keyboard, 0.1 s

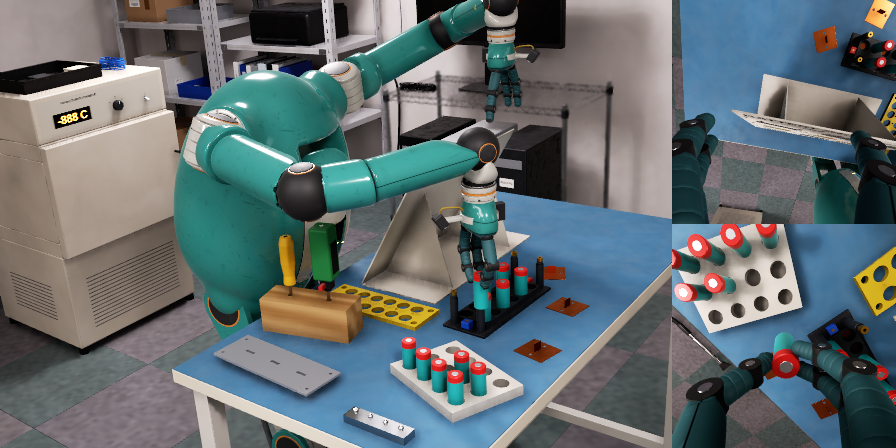R 203 637 1368, 0 100 0, -27 0 96, 16, tips 0 -17 145, 12 15 146, -12 17 146. L 335 460 1870, 0 100 0, -50 0 -86, 126, tips 0 75 145, 12 -74 147, -12 -74 147. Base. Camera 793, -3 35 93, 100 8 0

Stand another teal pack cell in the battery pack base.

R> a1 r1 w22 x15
